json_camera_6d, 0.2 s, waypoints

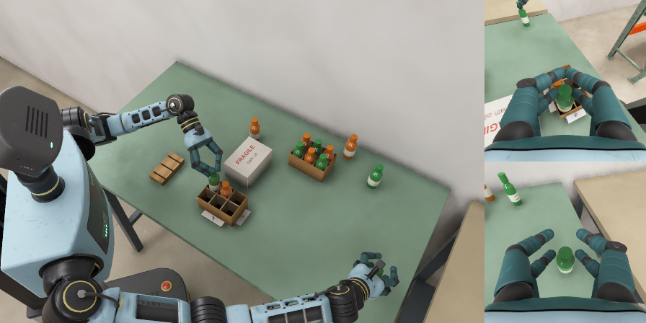R 370 282 1047, 66 -18 73, 66 61 -45, 31, tips 19 -24 131, 19 24 131, -19 24 131, -19 -24 131. L -88 24 1191, 46 89 -4, -86 43 -29, 0, tips 19 6 130, 19 -7 130, -19 -18 131, -19 17 131. Base. Camera 1141, -2 -58 -81
{"right": {"position": [0.370, 0.282, 1.047], "rotation": [0.363, -0.775, -0.518, 0.656, 0.607, -0.449], "gripper": 0.031, "thumb": [0.019, -0.024, 0.131], "index": [0.019, 0.024, 0.131], "middle": [-0.019, 0.024, 0.131], "ring": [-0.019, -0.024, 0.131]}, "left": {"position": [-0.088, 0.024, 1.191], "rotation": [0.239, -0.163, -0.957, -0.857, 0.428, -0.287], "gripper": 0.000, "thumb": [0.019, 0.006, 0.130], "index": [0.019, -0.007, 0.130], "middle": [-0.019, -0.018, 0.131], "ring": [-0.019, 0.017, 0.131]}, "base": [0.000, 0.000, 0.000]}

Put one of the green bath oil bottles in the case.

{"right": {"position": [0.370, 0.282, 1.047], "rotation": [0.363, -0.775, -0.518, 0.656, 0.607, -0.449], "gripper": 0.031, "thumb": [0.019, -0.024, 0.131], "index": [0.019, 0.024, 0.131], "middle": [-0.019, 0.024, 0.131], "ring": [-0.019, -0.023, 0.131]}, "left": {"position": [-0.088, 0.042, 1.217], "rotation": [0.240, -0.162, -0.957, -0.857, 0.428, -0.287], "gripper": 0.000, "thumb": [0.019, 0.004, 0.130], "index": [0.019, -0.004, 0.129], "middle": [-0.019, -0.011, 0.129], "ring": [-0.019, 0.011, 0.129]}, "base": [0.000, 0.000, 0.000]}
